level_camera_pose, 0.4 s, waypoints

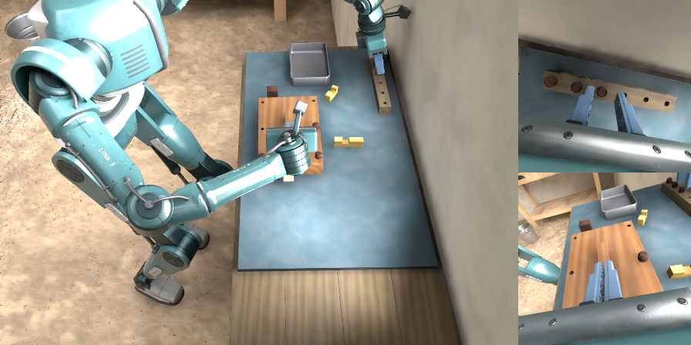R 33 864 847, 0 48 88, 100 0 0, 3. L 286 884 1094, 25 97 -1, -2 -1 -100, 32. Base. Camera 1756, -4 77 63, 100 5 0
R508716462500548588600500500003 L571721523525597499498499400032 B500500500

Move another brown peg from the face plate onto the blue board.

R508719462500550586600501500006 L557715506525597495483499402032
